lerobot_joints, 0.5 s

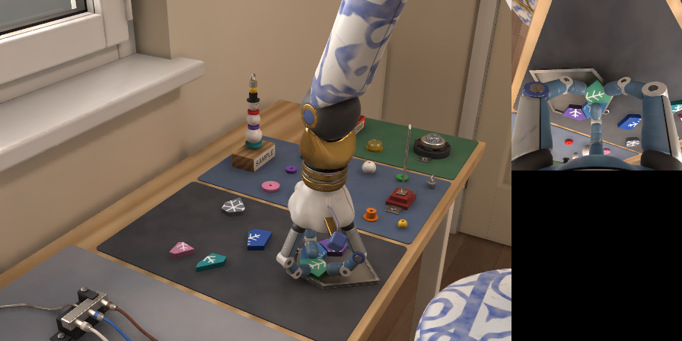R joints -3 29 -12 131 16 18 -31, 409 -53 792, 5 -2 -100, 99 15 5, 30, tips 0 -24 132, 18 10 133, -21 11 132. Torso joints 492. Base. Camera 114 586 1322, 47 -75 -47, -85 -52 -1
{"j1.pos": -2.5, "j2.pos": 28.6, "j3.pos": -11.9, "j4.pos": 131.1, "j5.pos": 16.0, "j6.pos": 18.5, "j7.pos": -31.2, "grip.pos": 21, "thumb_x.pos": 0.0, "thumb_y.pos": -24.4, "thumb_z.pos": 132.4, "index_x.pos": 18.2, "index_y.pos": 9.8, "index_z.pos": 132.5, "middle_x.pos": -21.1, "middle_y.pos": 11.2, "middle_z.pos": 132.2, "t1.pos": 492.3, "forward.pos": 0.0, "left.pos": 0.0, "turn_left.pos": 0.0}

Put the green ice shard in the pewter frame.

{"j1.pos": -2.4, "j2.pos": 28.7, "j3.pos": -11.8, "j4.pos": 131.0, "j5.pos": 16.0, "j6.pos": 18.5, "j7.pos": -31.4, "grip.pos": 25, "thumb_x.pos": 0.0, "thumb_y.pos": -28.3, "thumb_z.pos": 132.4, "index_x.pos": 21.7, "index_y.pos": 12.0, "index_z.pos": 132.4, "middle_x.pos": -24.0, "middle_y.pos": 13.0, "middle_z.pos": 131.8, "t1.pos": 492.2, "forward.pos": 0.0, "left.pos": 0.0, "turn_left.pos": 0.0}
